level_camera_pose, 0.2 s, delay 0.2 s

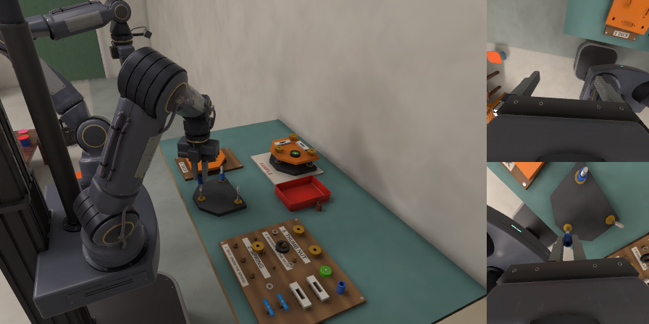R -118 568 803, 0 100 0, 98 0 -21, 17. L -398 387 1140, 0 100 0, 49 0 -87, 110. Base. Camera 663, 1 54 84, 100 -2 0
R471642451500600500598500479017 L401597535500600500549500413110 B500500500

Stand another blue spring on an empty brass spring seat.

R471649451500600500598500479013
